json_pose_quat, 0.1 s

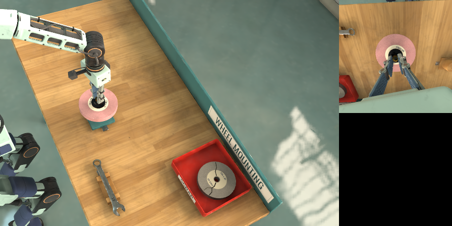R 440 -128 150, 1 -1 -100, -16 99 -1, 18. Camera 108 -882 1324, 38 40 -83, 84 -53 13
{"arm": {"position": [0.440, -0.128, 0.150], "rotation": [0.005, -0.079, 0.997, -0.004], "gripper": 0.018}}

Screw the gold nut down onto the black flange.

{"arm": {"position": [0.439, -0.129, 0.151], "rotation": [0.004, -0.069, 0.998, -0.004], "gripper": 0.000}}
